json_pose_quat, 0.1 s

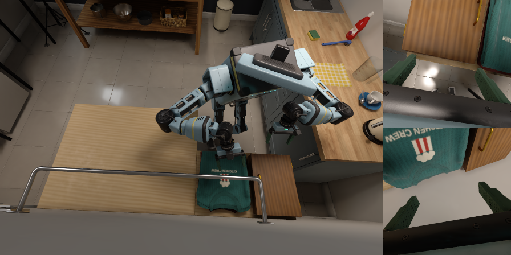R 486 -299 241, 66 10 -74, 13 96 24, 110. L 421 14 211, 45 -14 -88, -32 -95 0, 108. Base. Camera 609 -578 1131, -39 14 -91, 27 96 4
{"right": {"position": [0.486, -0.299, 0.241], "rotation": [0.347, 0.107, 0.927, 0.092], "gripper": 0.110}, "left": {"position": [0.421, 0.014, 0.211], "rotation": [0.037, 0.958, -0.156, 0.239], "gripper": 0.108}, "base": [0.000, 0.000, 0.000]}

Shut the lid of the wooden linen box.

{"right": {"position": [0.486, -0.299, 0.240]}, "left": {"position": [0.416, 0.019, 0.211], "rotation": [0.039, 0.958, -0.157, 0.238]}}
